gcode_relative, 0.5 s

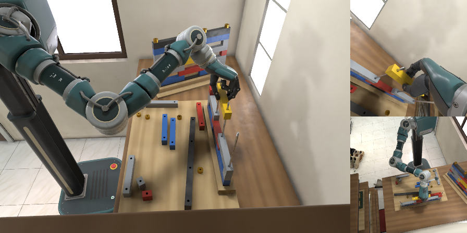R 671 -234 257, 2 -26 -97, 98 -17 6, 17, tips 15 29 124, 24 61 125, 7 62 125, -10 43 56, -22 42 51. Base. Camera 417 -797 743, 11 71 -70, 99 -17 -2

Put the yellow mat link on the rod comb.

G91 G1 X-0.3 Y0.1 Z-83.4 A0.0 B0.0 C0.0 S2.4
